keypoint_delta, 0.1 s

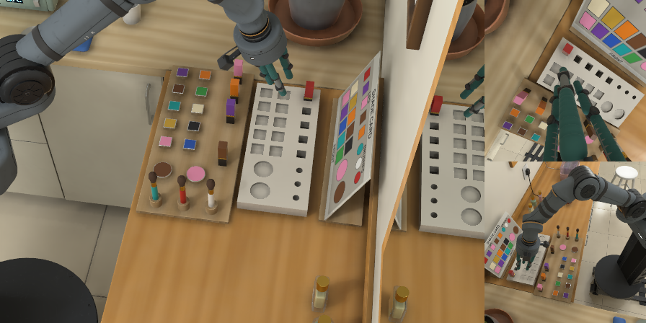R 99 1364 1184, 29 95 13, 89 -22 -39, 35. Base. Camera 1477, 1 82 58, 100 -1 0

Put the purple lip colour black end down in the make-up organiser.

R452500487494501496494503495 B500500500
